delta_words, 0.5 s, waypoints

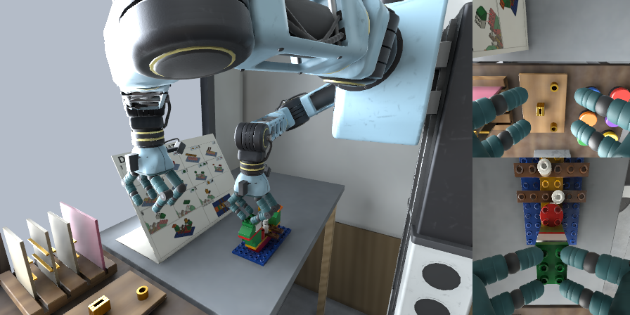R 39 319 558, 1 100 1, 84 0 -54, 14, tips 19 -14 109, 19 16 109, -19 16 109, -19 -15 109. L -170 230 459, 0 100 0, 83 0 -55, 41, tips 19 28 113, 19 -28 113, -19 -28 113, -19 28 113. Base. Camera 421, 0 26 97, 100 0 0

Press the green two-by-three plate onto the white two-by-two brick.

R down 10 away 1 cw 1 close 14t500508495i500487491m500487491r500511493 L right 0 tipaway 0 open 1t500500500i500500500m500500500r500500500 B500500500
